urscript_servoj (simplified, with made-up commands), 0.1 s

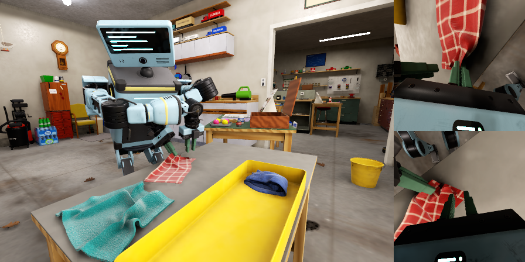R joints 111 -1 -85 84 92 -91 -96, 413 101 56, -27 7 -96, 0 100 7, 22. L joints 130 -5 -117 123 66 -100 71, 375 31 31, 53 31 -79, -68 -40 -61, 2. Torso joints 293. Base. Camera 1165 -348 302, -83 54 -18, 55 84 -2
right: servoj([1.9400, -0.0200, -1.4901, 1.4606, 1.6114, -1.5892, -1.6729])
right: rq_move(204)
left: servoj([2.2651, -0.0816, -2.0451, 2.1399, 1.1585, -1.7395, 1.2392])
left: rq_move(249)
set_torso([0.293])
set_base([0.000, 0.000, 0.0000])

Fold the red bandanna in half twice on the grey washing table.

right: servoj([1.9293, -0.0081, -1.4884, 1.4746, 1.5932, -1.6082, -2.0207])
right: rq_move(192)
left: rq_move(242)
set_base([0.000, 0.000, -0.0003])
